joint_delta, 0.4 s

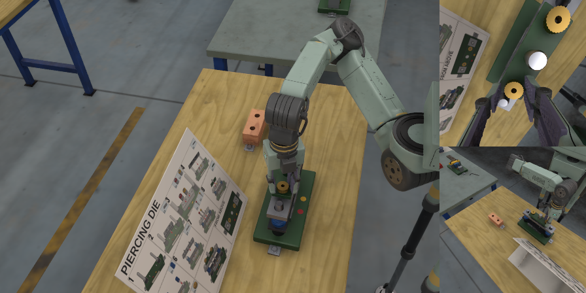R joints 53 114 -62 128 -54 95 144, 518 112 178, 1 0 -100, -88 -48 0, 37. Torso joints 591. Base. Camera 392 777 1048, 27 -63 -73, -95 -30 -8

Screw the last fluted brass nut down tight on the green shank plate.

R502508514489513509500500 B500500500
